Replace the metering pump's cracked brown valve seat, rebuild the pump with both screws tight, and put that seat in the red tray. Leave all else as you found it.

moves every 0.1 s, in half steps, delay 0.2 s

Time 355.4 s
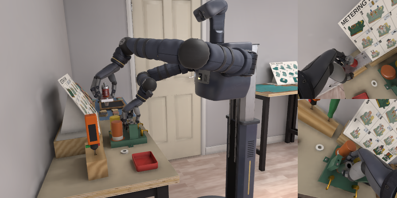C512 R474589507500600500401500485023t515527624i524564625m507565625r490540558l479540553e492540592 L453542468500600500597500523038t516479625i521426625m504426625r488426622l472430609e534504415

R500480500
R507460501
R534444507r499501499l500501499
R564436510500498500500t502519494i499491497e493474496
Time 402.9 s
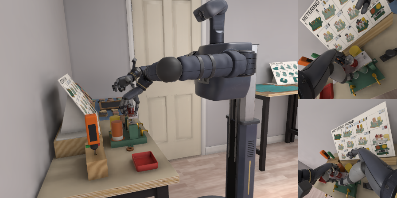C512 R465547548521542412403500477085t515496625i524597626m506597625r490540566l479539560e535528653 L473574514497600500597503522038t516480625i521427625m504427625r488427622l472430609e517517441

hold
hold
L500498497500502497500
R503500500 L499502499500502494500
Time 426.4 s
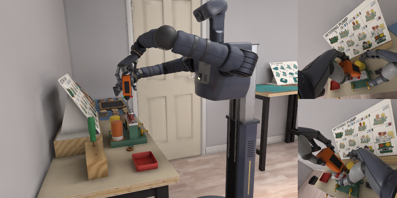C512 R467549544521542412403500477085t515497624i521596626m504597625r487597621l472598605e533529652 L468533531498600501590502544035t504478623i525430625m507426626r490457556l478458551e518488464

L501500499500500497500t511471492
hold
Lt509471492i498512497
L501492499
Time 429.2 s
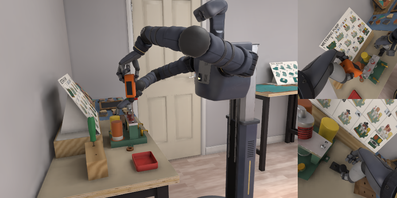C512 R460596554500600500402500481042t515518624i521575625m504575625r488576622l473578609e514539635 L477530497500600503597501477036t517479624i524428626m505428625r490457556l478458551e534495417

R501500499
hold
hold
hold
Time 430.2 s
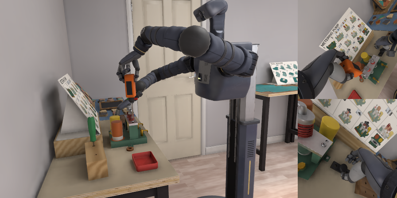C512 R461597554500600500402500481042t515518624i521575625m504575625r488576622l473578609e514540635 L477530497500600503597501477036t516479624i524428626m505428625r490457556l478458551e534495417

L501520499
L503522497
hold
L500520494
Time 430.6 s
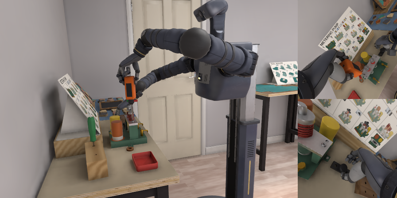C512 R461597554500600500402500481042t515518624i521575625m504575625r488576622l473578609e514540635 L477533497499600503597502477036t515479624i524428625m505428625r490457556l478458551e535497416

hold
hold
hold
hold
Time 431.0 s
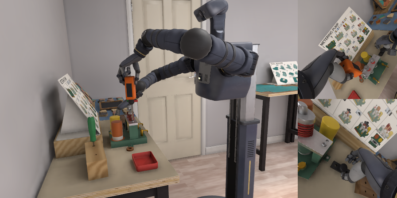C512 R461597554500600500402500481042t515518624i521575625m504575625r488576622l473578609e514540635 L477533497498600503597502477036t516479624i524428625m505428625r490457556l478458551e535497416

hold
hold
hold
hold
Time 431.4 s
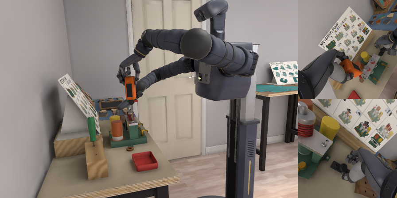C512 R461597554500600500402500481042t515518624i521575625m504575625r488576622l473578609e514540635 L477533497498600503597502477036t516479624i524428625m505428625r490457556l478458551e535497416

hold
L501518499
hold
L500518497
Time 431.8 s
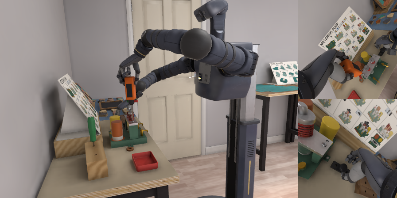C512 R461597554500600500402500481042t515518624i521575625m504575625r488576622l473578609e514540635 L477533497499600503597502477036t516479624i524428625m505428625r490457556l478458551e535497416

L500518497
L500518497
hold
L500520497
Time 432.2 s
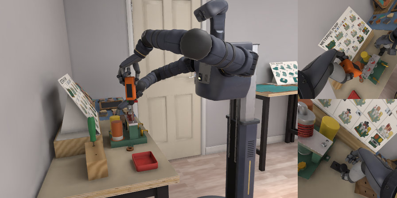C512 R461597554500600500402500481042t515518624i521575625m504575625r488576622l473578609e514540635 L477534497498600503597502477036t516479624i524428625m505428625r490457556l478458551e535498416

Lt501470491m500513496
hold
hold
hold
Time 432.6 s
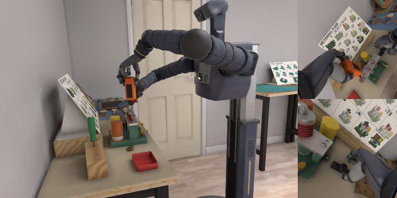C512 R461597554500600500402500481042t515518624i521575625m504575625r488576622l473578609e514540635 L477534497498600503597502477036t515479624i524428625m506428625r490457556l478458551e535498416

L501520499
hold
hold
hold
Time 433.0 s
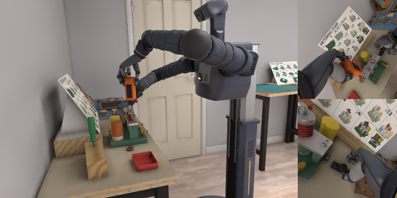C512 R461597554500600500402500481042t515518624i521575625m504575625r488576622l473578609e514540635 L477534497498600503597502477036t514479624i524428625m506428625r490457556l478458551e535498416

hold
L500518497
L500520497
hold
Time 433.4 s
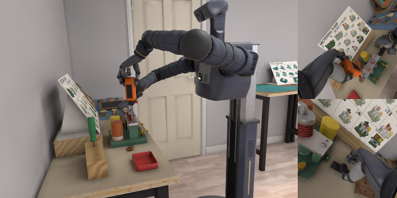C512 R461597554500600500402500481042t515518624i521575625m504575625r488576622l473578609e514540635 L477534497498600503597502477036t514479624i524428625m506428625r490457556l478458551e535498416

hold
Lt493471491i499518496m501510497
Lt485471491m501507498
Lt482471490i501519495m501506498
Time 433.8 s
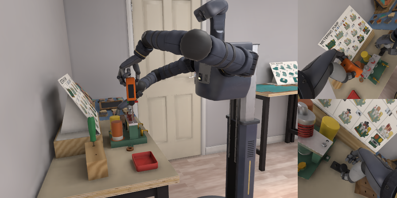C512 R461597554500600500402500481042t515518624i521575625m504575625r488576622l473578609e514540635 L477534496498600503598502478034t527478624i522426625m505432624r490457556l478458551e535498416

Lt480471490
hold
Lt478471490i502519496
hold
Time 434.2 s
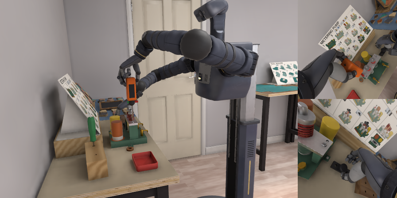C512 R461597554500600500402500481042t515518624i521575625m504575625r488576622l473578609e514540635 L477535496498600504598502479034t528478624i521426625m505433624r490457556l478458551e535498416

Li502517497
L500512500497496497500
L500504500497480497500
L500500500499472499500i501519496m501507498
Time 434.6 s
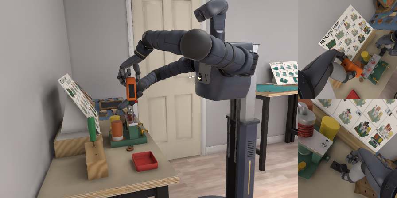C512 R461597554500600500402500481042t515518624i521575625m504575625r488576622l473578609e514540635 L477534496498600504598502481034t527478624i522425625m505432624r490457556l478458551e535498416

L501498499499470499500
L503496497499468499500
L503496497500468500500t485471490i500517496m500510497
L501494499500470500500
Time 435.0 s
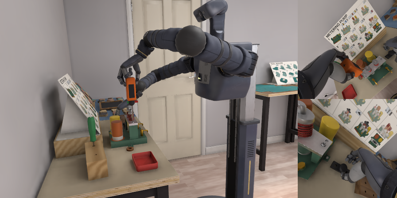C512 R461597554500600500402500481042t515518624i521575625m504575625r488576622l473578609e514540635 L477534497499600502600501506036t519479624i524426626m506429625r490457556l478458551e532495420

L501494499500472500500i499515496m500513496e491478524
R500500500 L503494500500474500500
L503492500500474500500t496471491i498512497
L503492500500478500500t499472491
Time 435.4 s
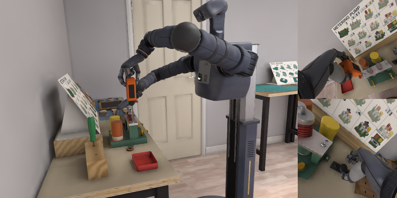C512 R460597554500600500402500481042t515518624i521575625m504575625r488576622l473578609e514540635 L477534496498600502595502530035t509479624i526429625m507427625r490457556l478458551e529491426

L504490501500482500500t503472491
L504490501500488497500
L504494501500496497500t508473493m498516495
Lt510473493
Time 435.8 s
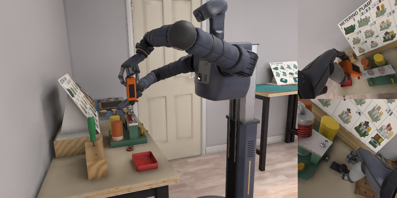C512 R460597554500600500402500481042t515518624i521575625m504575625r488576622l473578609e514540635 L477533496497600502589502546034t503477623i526430625m508426626r490457556l478458551e528489430

Lt511473492i498511497
Lt510472492
Lt510472492i497512497
hold
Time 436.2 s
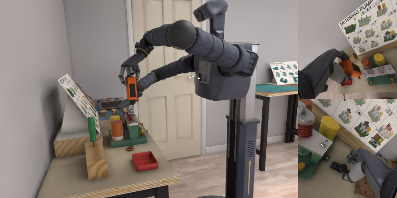C512 R460597554500600500402500481042t515518624i521575625m504575625r488576622l473578609e514540635 L477533496498600502588501547035t508478624i526429625m508426626r490457556l478458551e527489431

L501500501
Lt506470491i498514497
hold
hold
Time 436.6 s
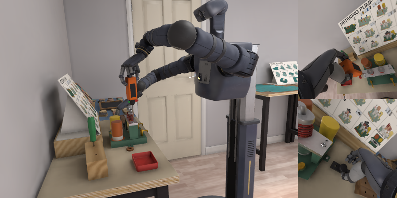C512 R460597554500600500402500481042t515518624i521575625m504575625r488576622l473578609e514540635 L478533497498600502588501547036t513479624i525428625m507427626r490457556l478458551e527489431

R500518500 L501490501
R500536500t500502500i500498500m500498500r500497500l500497500 L498482493t506470491i498515496m498514495
R501542501t500507499i500496499e500510494 L480476463500504500500
R500538503500500500500t500503500i500496500m500497500r500497500l500497500 L463478428500510500500
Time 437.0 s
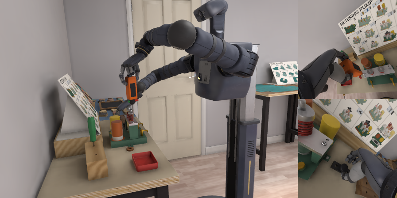C512 R460600554500600500402500480042t515518624i521575625m504575625r488576622l473578609e514541635 L477532497498600502589501546036t514479624i525428625m507428626r490457556l478458551e527489431

R501526499t500504500i500496500m500495500r500495500l500495500 L453488409500510500500
R501512496i500496500r500495500l500495500 L453502403499510501500
Rt500503500i500495500m500495500r500495500l500495500 L452508405499510501500
R501502501t500503500i500496500m500495500r500495500l500495500 L450508409499510501500e531520458
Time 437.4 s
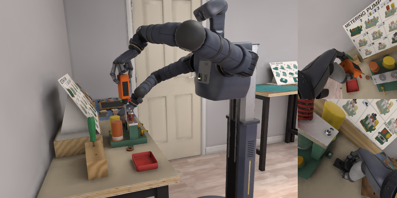C512 R460607554500600500402500480032t515523624i521570625m504570625r488571622l472572609e514543634 L469529481498600502591501541036t516479624i525428625m506428625r490457556l478458551e532490422

Rt500503500i500496500m500495500r500495500l500495500 L450508409500510500500e529514465
Rt500501500i500495500m500495500r500495500l500495500 L452506407499510501500
Rt500499500i500495500m500501500r500495500l500495500 L452508407499510501500
R501502501t500511498i500495499m500498499 L450510409499510501500
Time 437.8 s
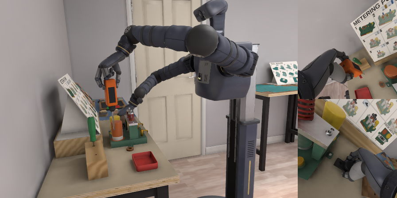C512 R460607554500600499402500480026t515525624i521566625m504565626r488565622l472566609e514543634 L458532460499600501594501534036t516479624i525428625m506428625r490457556l478458551e539495412

Rt501523494i500491497m500495498r500498499 L452522413499508501500
Rt503532489i499487495m500492497r500496499 L460532423499508501500
Rt502529489i499486494 L477532454
Rt502530489i499483494m500491497l500498500 L494524486
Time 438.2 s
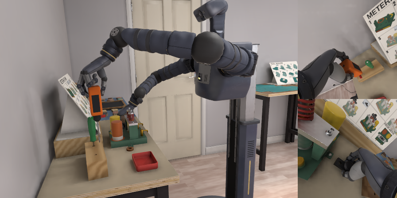C512 R460607554500600500402500480023t516526624i521565626m504564625r487563622l472562609e514543634 L447536440498600500596501527036t516479624i525428625m506428625r490457556l478458551e541501408

Rr501495498 L500512503
Rt500529490 L500502506
hold
hold
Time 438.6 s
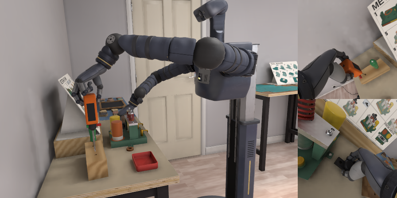C512 R460607554500600500402500480022t517527624i521565625m504564625r487562622l472560609e514543634 L445541436498600500597502525036t516479624i525428625m506428625r490457556l478458551e542505407

L501498501
hold
hold
hold
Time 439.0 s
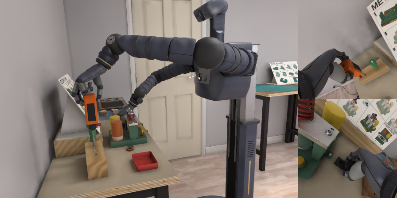C512 R460607554500600500402500480022t517527624i521565625m504564625r487562622l472560609e514543634 L445541436498600500597502525036t516479624i525428625m506428625r490457556l478458551e542505407

hold
Rt499529489r500497499 L500496500
hold
hold
hold
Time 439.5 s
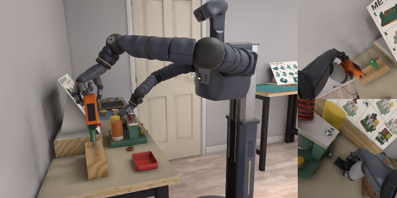C512 R460607554500600500402500480022t517527624i521565625m504564625r487562622l472560609e514543634 L445541436498600500597502526036t516479624i525428625m506428625r490457556l478458551e542505407

R501486501
R500466500
R501436493500498500500
R505412486t498529489r501496499 L501496501
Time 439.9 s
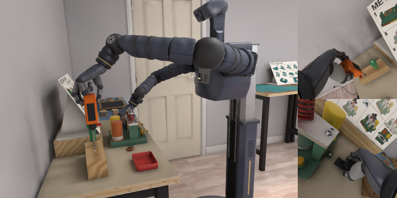C512 R461606554500600500402500481022t516527624i521565625m504564625r487562622l472560609e514543634 L445541436498600500597502526036t516479624i525428625m506428625r490457556l478458551e542505407

R506402481
R508404480e478464488
R507404477
R509406476
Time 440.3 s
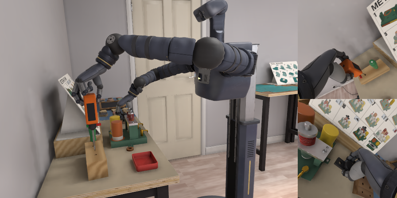C512 R461589552500600500402500480022t515527624i521565625m504564625r487563622l472560609e512537634 L445541436498600500597502525036t516479624i525428625m506428625r490457556l478458551e542505407

R513412465500498500500
R515418454
R521434435e455474443
R523454421500498500500
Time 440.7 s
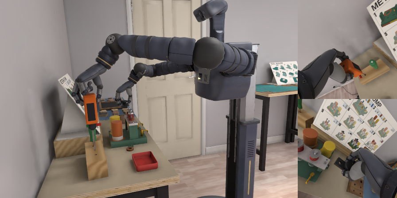C512 R463568546500600500402500479022t515527624i521565625m504564625r487563622l472560609e506530630 L445541437498600500597502526036t516479624i525428625m506428625r490457556l478458551e542505407

R526476412
R528494409500498500500r501494498
R528512412
R526524424500498500500
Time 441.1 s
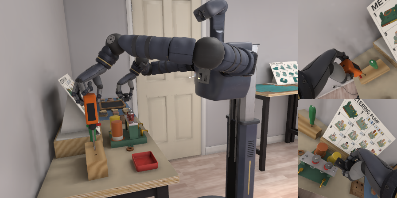C512 R468557529500600500402500478022t515527624i521565625m504564625r487563622l472560609e496527614 L445541436498600500597502526036t516479624i525428625m506428625r490457556l478458551e542504407

R516530455e490510458
R505526486
R501514501
R502506504
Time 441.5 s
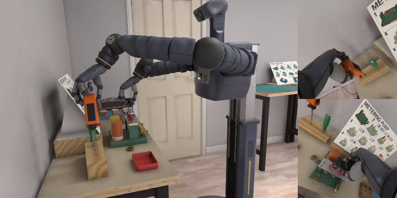C512 R473562513500600500403500477022t515527624i521565625m504564625r488563622l472560609e491529599 L445541436498600500597502526036t516479624i525428625m506428625r490457556l478458551e542505407

hold
hold
hold
R501502501501492501500
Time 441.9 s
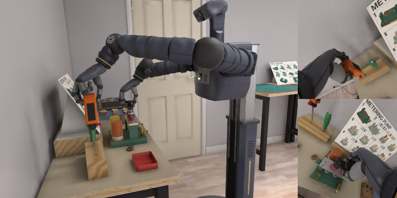C512 R473564513500600500403500477022t515527624i521565625m504564625r488563622l472560609e491530599 L445541437498600500597502526036t516479624i525428625m506428625r490457556l478458551e542505407

R502504504503486500500
R502506504503490500500
R501508501
R501510499
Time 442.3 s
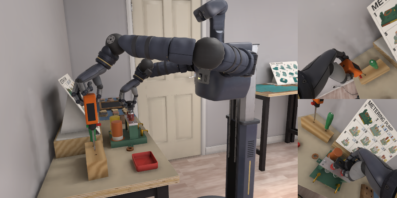C512 R473565514500600501404500472022t515527624i521565625m504564625r488563622l472560609e491530600 L445541436498600500597502526036t516479624i525428625m506428625r490457556l478458551e542505407

R501512499
R501512501
R501510501
R501508501
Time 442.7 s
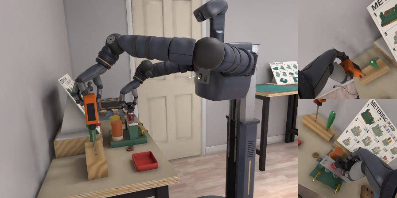C512 R473567513500600502405500470022t515527624i521565625m504564625r488563622l472560609e492531601 L445541436498600500597502526036t516479624i525428625m506428625r490457556l478458551e542505407

hold
hold
Rt499519494i500489497m501494498r500496499
Rt500505499i500497499m500498499r500499500
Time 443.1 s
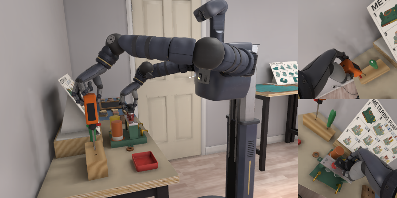C512 R473569514500600502405500470022t515527624i521565625m504564625r488563622l472560609e492532601 L445541436498600500597502526036t516479624i525428625m506428625r490457556l478458551e542505407

R500500500t500499500i500501500m500501500r500501500l500501500
Rt500498500i500503500m500503500r500503500l500503500
Rt500498500i500504500m500504500r500504500l500504500
R501496501t500496500i500505500m500506500r500507500l500507500
R501478501t500494500i500506500m500508500r500510499l499514500
